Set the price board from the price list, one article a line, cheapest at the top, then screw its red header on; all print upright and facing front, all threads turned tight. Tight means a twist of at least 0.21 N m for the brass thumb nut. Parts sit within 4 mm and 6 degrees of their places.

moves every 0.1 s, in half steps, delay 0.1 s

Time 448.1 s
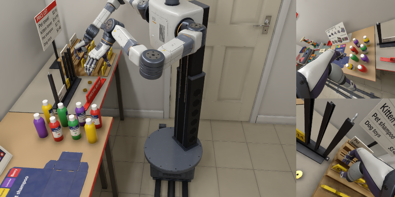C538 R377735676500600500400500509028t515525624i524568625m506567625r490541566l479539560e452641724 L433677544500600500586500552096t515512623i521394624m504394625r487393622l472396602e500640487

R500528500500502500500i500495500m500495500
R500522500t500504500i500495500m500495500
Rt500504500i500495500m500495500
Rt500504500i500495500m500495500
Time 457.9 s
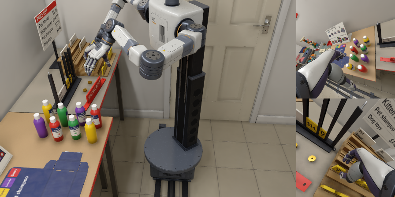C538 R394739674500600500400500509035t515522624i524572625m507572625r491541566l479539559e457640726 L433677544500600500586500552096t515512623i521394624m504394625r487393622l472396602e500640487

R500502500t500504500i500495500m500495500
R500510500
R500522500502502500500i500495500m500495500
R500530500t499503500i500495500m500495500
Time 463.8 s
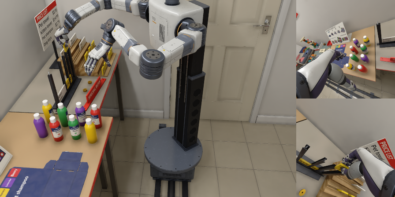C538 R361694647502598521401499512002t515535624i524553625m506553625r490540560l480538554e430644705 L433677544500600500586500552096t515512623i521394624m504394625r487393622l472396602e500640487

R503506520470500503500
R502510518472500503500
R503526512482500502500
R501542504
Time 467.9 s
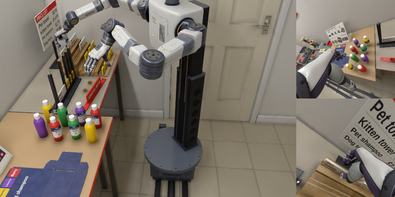C538 R343717691500600500400500510036t515521624i524572625m506572625r490540566l478539560e442645717 L433677544500600500586500552096t515512623i521394624m504394625r487393622l472396602e500640487

R500512500
R500522500499500502500t500504500i500495500m500495500
R500532500t500505500i500495500m500495500
R500534500t500505500i500495500m500495500
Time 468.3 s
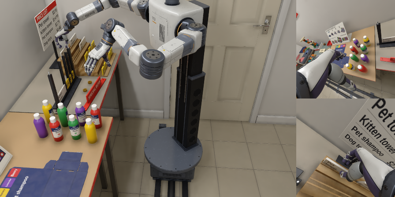C538 R343719691500600500400500509027t515525625i524567625m506567625r490540566l478539560e442645717 L433677544500600500586500552096t515512623i521394624m504394625r487393622l472396602e500640487

R500530500t500505500i500495500m500495500
R500522500t500505500i500495500m500495500
Rt500505500i500495500m500495500
R500504500t500505500i500494500m500495500
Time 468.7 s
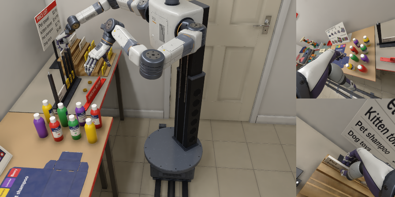C538 R343725691499600500400499509015t515531625i524561626m506561626r490540566l478539560e441646716 L433677544500600500586500552096t515512623i521394624m504394625r487393622l472396602e500640487

R500500500t500505500i500494500m500495500
Rt500505500i500494500m500495500
Rt500501500i500499500m500494500
Rt500507498i499496498m500497498
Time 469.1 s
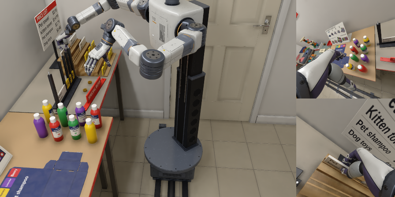C538 R343725691499600500400499510005t515535625i524555626m506555626r490540566l478539560e441647716 L433677544500600500586500552096t515512623i521394624m504394625r487393622l472396602e500640487

Rt501516494i498493497m500495496r500501498l501501498
Rt503524490i497489495m499492494r500500497
Rt503524490m499490494r500500497l501501497
Ri497487495m499489495r500500497
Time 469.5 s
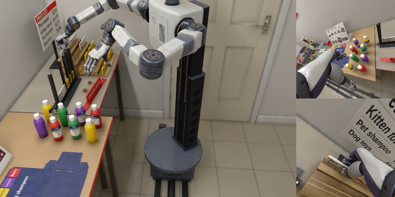C538 R343725692499600500400499510003t515537624i524554626m506555625r490541564l479539558e441647716 L433677544500600500586500552096t515512623i521394624m504394625r487393622l472396602e500640487

Rr500500497l501500498
Rl501498498
hold
Rm499489494
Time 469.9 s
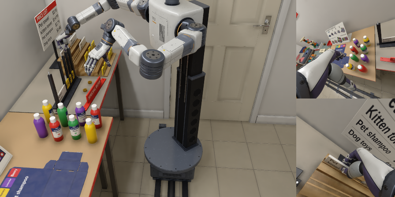C538 R343725692499600500400499510002t515537624i523554626m506554625r490540561l479539555e441647716 L433677544500600500586500552096t515512623i521394624m504394625r487393622l472396602e500640487

hold
hold
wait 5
R500470500
R500440494
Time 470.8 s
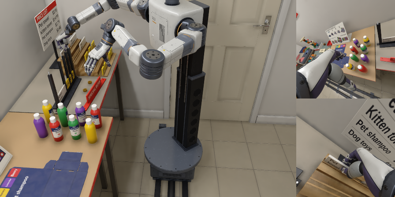C538 R343725692499600500400499510002t515537624i523554626m507554625r490540560l479538555e441647716 L433677544500600500586500552096t515512623i521394624m504394625r487393622l472396602e500640487

R505418470
R510420440502500500500
R512432415
R512450398504500499500
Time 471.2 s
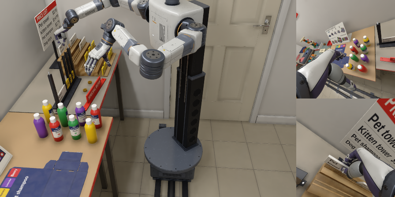C538 R344710684499600500400499510002t515537624i523554626m507554625r490540560l479538555e443644717 L433677544500600500586500552096t515512623i521394624m504394625r487393622l472396602e500640487

R514460391504500499500
R514462389
R514462393502500501500
R515460389502500501500
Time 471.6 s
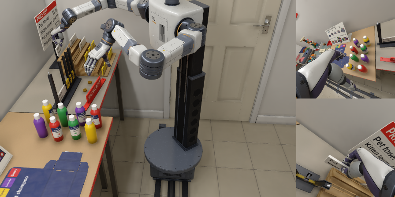C538 R347701663499600502401499510002t515537624i523554626m507554625r490540560l479538555e438645713 L433677544500600500586500552096t515512623i521394624m504394625r487393622l472396602e500640487

R516460391504500501500e455502452
R514460391
R514462389504500499500
R515466389
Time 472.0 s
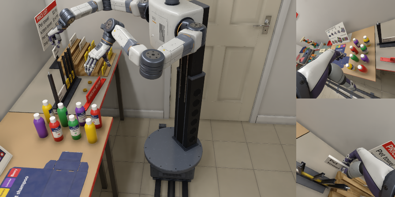C538 R350693642498600505401498510002t515537624i523554626m507554625r490540560l479538555e429646704 L433677544500600500586500552096t515512623i521394624m504394625r487393622l472396602e500640487

R515470387504500499500
R514474389504500501500
R515478387e458498416
R515480387502500501500e461492411
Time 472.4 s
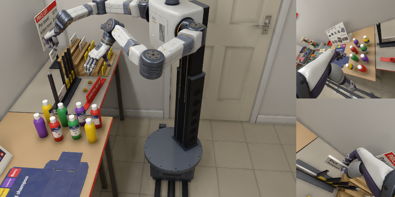C538 R353688619498600507401497510002t515537624i523554626m507554625r490540560l479538555e420648689 L433677544500600500586500552096t515512623i521394624m504394625r487393622l472396602e500640487

R517482386
R515488395504500501500
R510510425
R504534466
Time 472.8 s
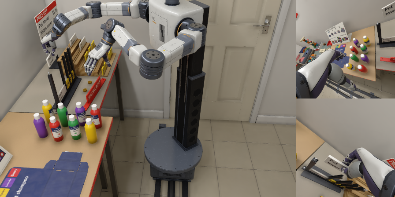C538 R356685598497600510401497510002t515537624i523554626m507554625r490540560l479538555e413647671 L433677544500600500586500552096t515512623i521394624m504394625r487393622l472396602e500640487

R500532494
R500514502
hold
hold
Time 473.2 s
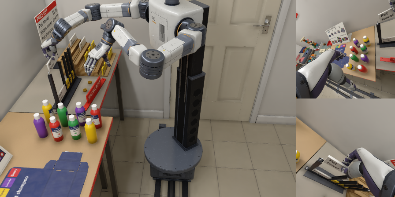C538 R356689596497599510401496510002t515537624i523554626m507554625r490540560l479538555e412649667 L433677544500600500586500552096t515512623i521394624m504394625r487393622l472396602e500640487

hold
hold
R500500500500500502500
R500506500
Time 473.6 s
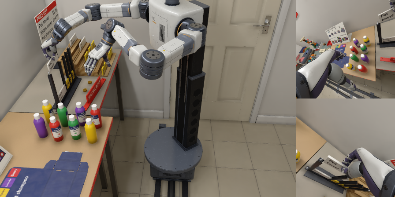C538 R356689596497599510401496510002t515537624i523554626m507554625r490540560l479538555e412649667 L433677544500600500586500552096t515512623i521394624m504394625r487393622l472396602e500640487

R502514500
R501518498
R501516498
R499508494
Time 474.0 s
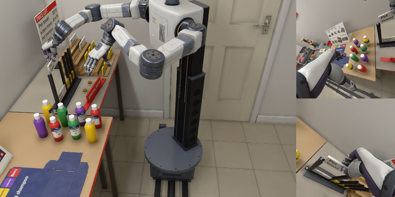C538 R357692595496599510401495510002t515537624i523554626m507554625r490540560l479538555e412650667 L433677544500600500586500552096t515512623i521394624m504394625r487393622l472396602e500640487

R498504492498500500500
R499504496492500502500
R501508504488500501500
R502512510486500501500
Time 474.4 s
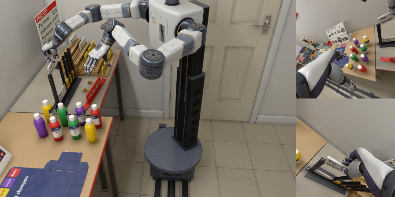C538 R356693595496600507401495510002t515537624i523554626m507554625r490540560l479538555e412651667 L433677544500600500586500552096t515512623i521394624m504394625r487393622l472396602e500640487

R500516510486500501500
R500526506e505504519
R501540504
R500564500
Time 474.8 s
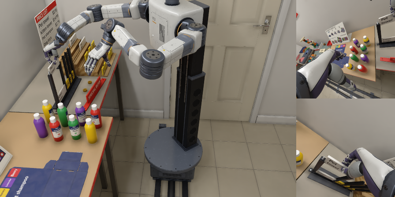C538 R356697596495600500401495510002t515537624i523554626m507554625r490540560l479538555e414653672 L433677544500600500586500552096t515512623i521394624m504394625r487393622l472396602e500640487

R500580500
R500560500
R500526500
hold
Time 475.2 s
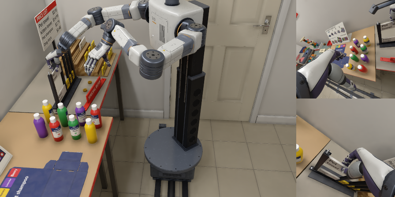C538 R356710596495600500401495510002t515537624i523554626m507554625r490540560l479538555e414657672 L433677544500600500586500552096t515512623i521394624m504394625r487393622l472396602e500640487

hold
hold
hold
Rt501512496i499494498m499494497
Rt500501500i500500501m500499500
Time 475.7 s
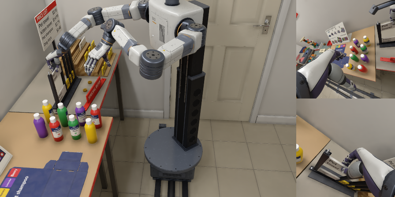C538 R356710596495600500401495510002t515537624i523554626m507554625r490540560l479538555e414658672 L433677544500600500586500552096t515512623i521394624m504394625r487393622l472396602e500640487

Rt500498500i500502500m500502500
Rt500496500i500505500m500504500
Rt500490499i499511498m500511499r500500501l500500501
Rt500484500i500521497m500516500r500500502l500500503
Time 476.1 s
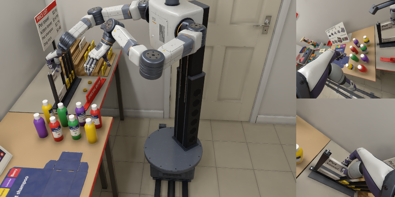C538 R356710596495600500401495510009t515533625i523556627m506558625r490540560l479538555e414658672 L433677544500600500586500552096t515512623i521394624m504394625r487393622l472396602e500640487

Rt500490500i500516497m500512500
Ri501508499r500500502l500501503
Ri501500501r500500502
Rr500500502
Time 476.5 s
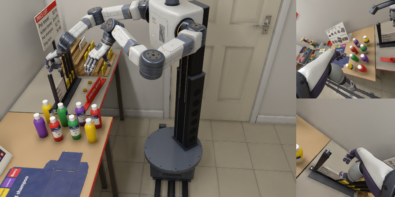C538 R356710596495600500401495510036t515521624i523573625m506572625r490540563l479538558e414658672 L433677544500600500586500552096t515512623i521394624m504394625r487393622l472396602e500640487

R500484500r500500502l500500501
R500456502l500500501
R509438520r500500501
R523442552
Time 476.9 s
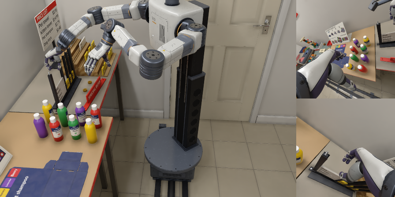C538 R356704597495600500401495511036t515521624i524572626m506572625r490540565l479539559e414656672 L433677544500600500586500552096t515512623i521394624m504394625r487393622l472396602e500640487

R533458582500500498500e525470582
R540480601
R543496607
R544504609501500498500
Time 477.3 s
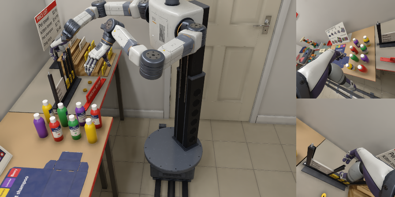C538 R363697613496600500401496511036t515521624i524572626m506572625r490540566l479539560e419651686 L433677544500600500586500552096t515512623i521394624m504394625r487393622l472396602e500640487

R543504607
R543502607
R545504606500500498500
R543510607499498496500
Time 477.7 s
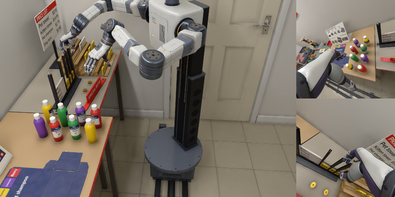C538 R372698634496600500401496511036t515521624i524572626m506572625r490540566l479539560e431648706 L433677544500600500586500552096t515512623i521394624m504394625r487393622l472396602e500640487

R542522603
R541536599
R538550594
R537562590
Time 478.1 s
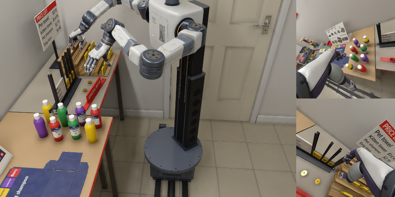C538 R380703654498600500400498510036t515521624i524572626m506572625r490540566l479539560e448641721 L433677544500600500586500552096t515512623i521394624m504394625r487393622l472396602e500640487

R536570588501500498500
R536572586
R534572584
R534570584500500498500e541480516
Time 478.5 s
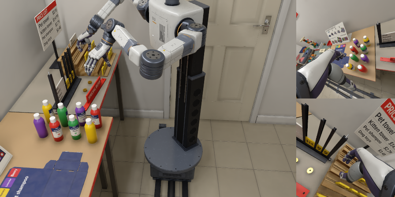C538 R388717672499600500400499510036t515521624i524572626m506572625r490540566l479539560e460635728 L433677544500600500586500552096t515512623i521394624m504394625r487393622l472396602e500640487

R534570584
R534570584
R530572571
R520568547
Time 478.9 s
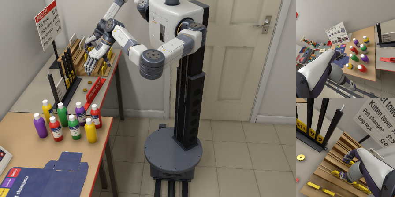C538 R394731688500600500400500510036t515521624i524572626m506572625r490540566l479539560e467631730 L433677544500600500586500552096t515512623i521394624m504394625r487393622l472396602e500640487

R509550520
R501524506
hold
hold
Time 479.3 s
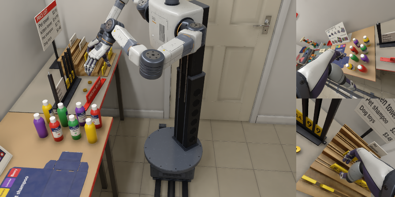C538 R396739693500600500400500510036t515521624i524572626m506572625r490540566l479539560e465633730 L433677544500600500586500552096t515512623i521394624m504394625r487393622l472396602e500640487

R502500500
hold
hold
R498512500500500498500t500505500i500494500m500495500
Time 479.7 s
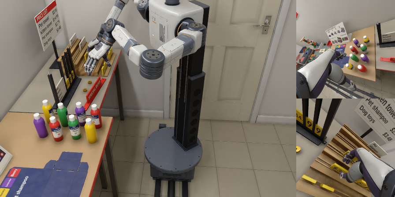C538 R396739693500600500400500510036t515521624i524572626m506572625r490540566l479539560e465633730 L433677544500600500586500552096t515512623i521394624m504394625r487393622l472396602e500640487

R498522500
R498532500t500505500i500494500m500495500
R498534500t500504500i500494500m500495500
R500530500t500504500i500494500m500495500
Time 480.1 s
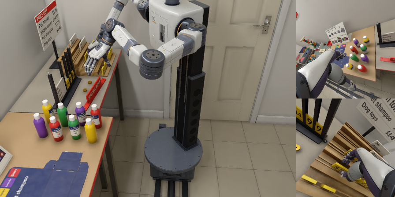C538 R396744693500600500400500510024t515526624i524565626m506566625r490540566l479539560e463635729 L433677544500600500586500552096t515512623i521394624m504394625r487393622l472396602e500640487

R500520500t500504500i500494500m500495500
R500510500t500504500i500493500m500495500
Rt500504500i500493500m500495500
Rt500505500i500493499m500495500
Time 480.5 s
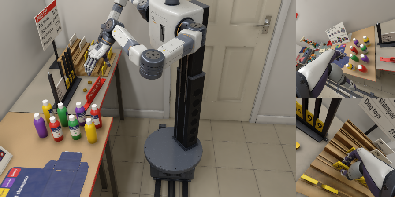C538 R396748693500600500400500510012t515531624i524557626m506560625r490540566l479539560e460637728 L433677544500600500586500552096t515512623i521394624m504394625r487393622l472396602e500640487

Rt500505500i500494499m500495500
Rt500501500i499498500m500495500
Rm500495500
Rt500507498i498496499m500498499
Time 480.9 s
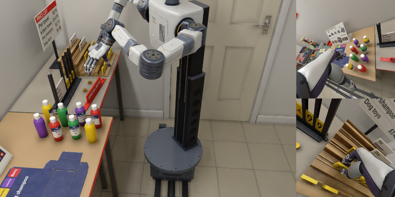C538 R396747693500600500400500510006t515533625i524554626m506554626r490540566l479539560e460637728 L433677544500600500586500552096t515512623i521394624m504394625r487393622l472396602e500640487

Rt501517495i498492497m499496497r500501498l500501498
Rt502525491i498489495m499493495r500500497l501500497
Ri497488494m499491494l501501497
Rt503523491i497486495m499490495r500500497l501501497
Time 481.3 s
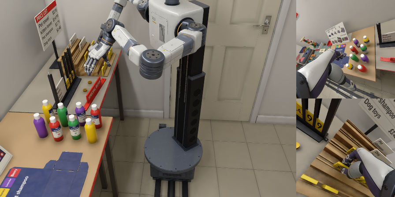C538 R396748693500600500400500510003t515536624i524553626m506554625r490540563l479539557e460637728 L433677544500600500586500552096t515512623i521394624m504394625r487393622l472396602e500640487

Ri497486495l501499497
hold
Ri496490496
Rt502524491
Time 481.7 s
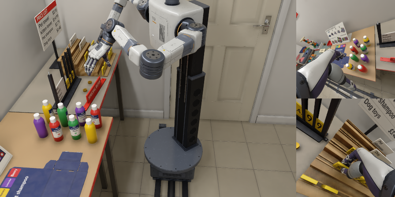C538 R396747693500600500400500510002t515535625i526552626m505553625r491540561l480538554e460637728 L433677544500600500586500552096t515512623i521394624m504394625r487393622l472396602e500640487

hold
Rt502523491
hold
hold
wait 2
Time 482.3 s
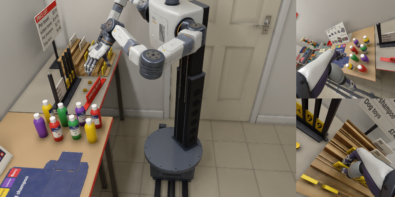C538 R396747693500600500400500510002t515536624i524554626m505554625r491540561l480538554e460637728 L433677544500600500586500552096t515512623i521394624m504394625r487393622l472396602e500640487

R500470500
R500438498
R493408489502500500500
R487396474
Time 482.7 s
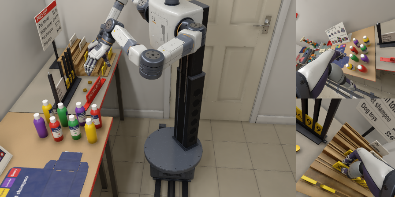C538 R396740693501600500400501510002t515536624i524554626m505554625r491540561l480538554e463634729 L433677544500600500586500552096t515512623i521394624m504394625r487393622l472396602e500640487

R475404451502500501500
R464416431504500501500
R454428417504500501500
R454432415504500501500
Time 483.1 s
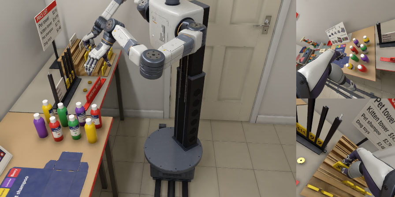C538 R391721682500600502400500510002t515536624i524554626m505554625r491540561l480538554e466630730 L433677544500600500586500552096t515512623i521394624m504394625r487393622l472396602e500640487

R454430415504500501500
R456430416504500501500
R456430416504500501500
R456432414504500501500
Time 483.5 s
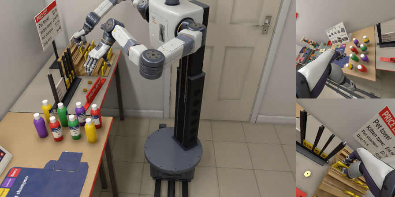C538 R382707665499600505401499510002t515536624i524554626m505554625r491540561l480538554e456636726 L433677544500600500586500552096t515512623i521394624m504394625r487393622l472396602e500640487

R453436413504500501500
R451440411504500501500
R452446409504500501500e416528428
R451452405506500500500e415524416
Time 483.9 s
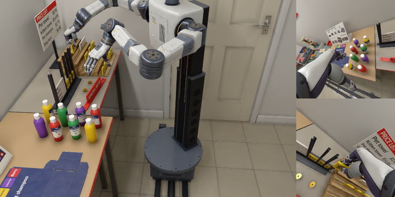C538 R372695648499600508400498510002t515536624i524554626m505554625r491540561l480538554e442644716 L433677544500600500586500552096t515512623i521394624m504394625r487393622l472396602e500640487

R448468400506500500500e417518405
R448490400506500500500
R455502412
R465504433502500501500
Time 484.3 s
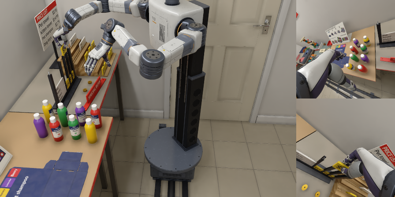C538 R362690629499599512400498510002t515536624i524554626m505554625r491540561l480538554e425648698 L433677544500600500586500552096t515512623i521394624m504394625r487393622l472396602e500640487

R481502464502500501500
hold
hold
hold
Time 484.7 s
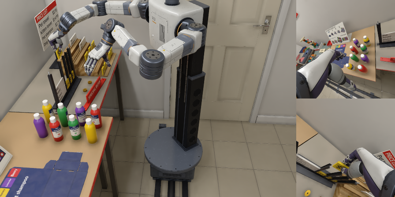C538 R359690622499599514401497510002t515536624i524554626m505554625r491540561l480538554e420650689 L433677544500600500586500552096t515512623i521394624m504394625r487393622l472396602e500640487

hold
R500506498496500501500
R500510500496500499500
R500514500496500499500
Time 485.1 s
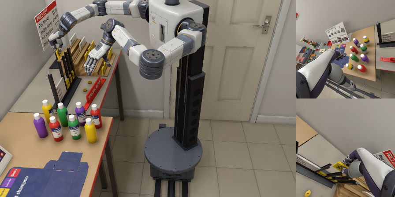C538 R359691622498599512401497510002t515536624i524554626m505554625r491540561l480538554e420650689 L433677544500600500586500552096t515512623i521394624m504394625r487393622l472396602e500640487

R500514500
R500514498
R501514498
R500510494
